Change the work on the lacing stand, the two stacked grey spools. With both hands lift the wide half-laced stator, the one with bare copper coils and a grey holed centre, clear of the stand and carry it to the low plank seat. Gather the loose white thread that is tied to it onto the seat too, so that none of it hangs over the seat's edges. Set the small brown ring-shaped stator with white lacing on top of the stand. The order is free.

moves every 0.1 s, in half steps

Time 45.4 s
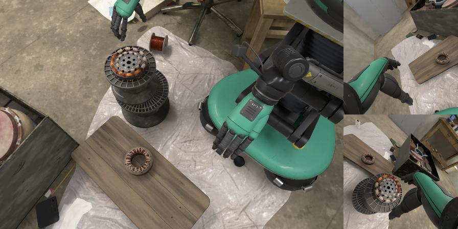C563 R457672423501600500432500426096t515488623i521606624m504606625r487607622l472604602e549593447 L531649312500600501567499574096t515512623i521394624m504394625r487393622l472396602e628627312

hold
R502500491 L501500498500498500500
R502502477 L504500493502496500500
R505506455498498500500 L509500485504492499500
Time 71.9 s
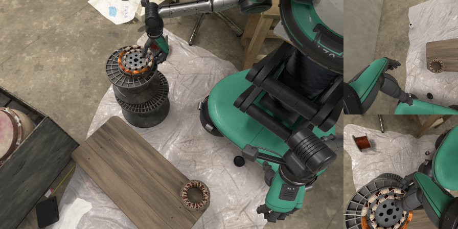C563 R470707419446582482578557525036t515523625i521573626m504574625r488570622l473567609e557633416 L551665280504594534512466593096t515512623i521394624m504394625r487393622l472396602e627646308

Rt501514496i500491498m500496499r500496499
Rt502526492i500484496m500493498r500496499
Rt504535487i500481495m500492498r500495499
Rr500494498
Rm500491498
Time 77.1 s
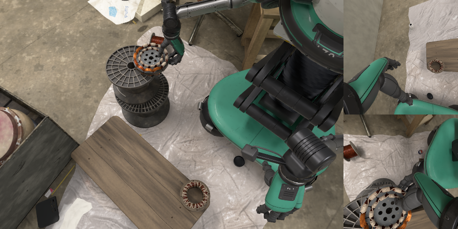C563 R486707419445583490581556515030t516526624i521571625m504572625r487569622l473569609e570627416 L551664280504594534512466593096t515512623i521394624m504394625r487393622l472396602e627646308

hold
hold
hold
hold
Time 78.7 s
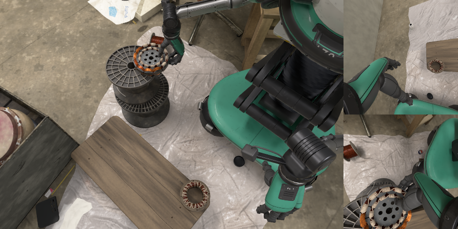C563 R486707419445583490581556515030t515526624i521571625m504572625r487569622l473569609e570627416 L551664280504594534512466593096t515512623i521394624m504394625r487393622l472396602e627646308

hold
hold
hold
hold
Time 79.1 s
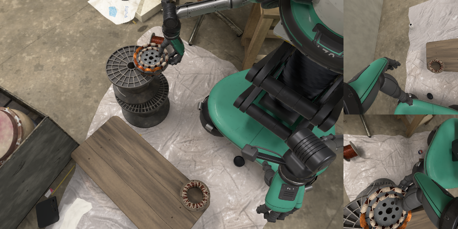C563 R486707419445583490581556515030t515526624i521571625m504572625r487569622l473569609e570627416 L551664280504594534512466593096t515512623i521394624m504394625r487393622l472396602e627646308

hold
hold
hold
hold
hold
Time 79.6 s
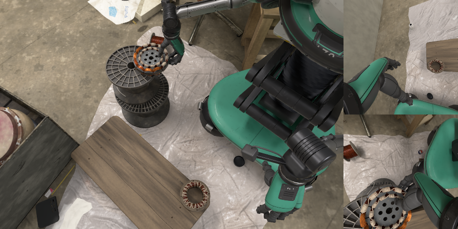C563 R486707419445583490581556515030t515526624i521571625m504572625r487569622l473569609e570627416 L551664280504594534512466593096t515512623i521394624m504394625r487393622l472396602e627646308

Rt498525491i500483495m500492497r501495499 L491506513507496502500t500498501i500502501m500502500r500502500l500501501
R500500500t499510498i500493499m500497499r500498500 L478514526513490503500t500496501i500505501m500505500r500505500l500503502e487500505
Rt500499500i500501500m500501500r500501500 L465524542520486505500t500496501r500505500e485502491
R500498500500498502500t500499500m500501500r500501500l500502500 L458532554527482508500t500494501i500506500m500505500r500505500e487502481
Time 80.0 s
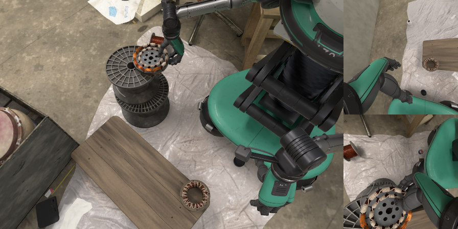C563 R485707419445583490581556515032t515525624i521572626m504573625r487570622l473569609e570627416 L547667285500591542508458591095t515509624i521399625m504398625r488398622l472398604e625646308

R503502503497498513500t500499500i500502500m500502500r500502500l500503500e520484505 L454536561531478507500t500494500i500505500m500505500r500505500l500503502e487504481
R505504505494498526500t500498500i500502500m500502500r500502500l500503500e536468511 L451534560529478507500t500498500i500501500m500501500l500504502e485502481
R506504507494496533500t500494500i500504500m500505500r500506500l500506500e542460512 L452534562529478509500t500490501i500504501m500503500r500503500e489500480
R506502507492496533500t500488500i500509500m500511500r501511499l500509500e538458513 L452534562531478509500t500499500i500501500e490500478
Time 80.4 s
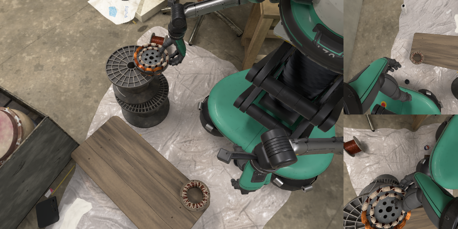C563 R486708419433573486571569514039t516523624i521577626m504577625r487574622l473572609e576622418 L536674299488580559497440580086t515503625i521403626m504401625r488402622l472402606e622647304

R506502509492498533500t500484500i500515499m501516499r501512500l500517500e533458514 L451536560531478509500i500501500e490498478
R506504507492498533500t500486500i500516499m501518499r501514499l500513500e525460516 L452536562531480509500e490498476
R503506505492496535500i500512499m500508500r500511499e516462523 L452536562529478509500e490498476
R501506506492496533500i500501500m500499500r500505499l500502500e504464530 L452536562529478509500e489500474
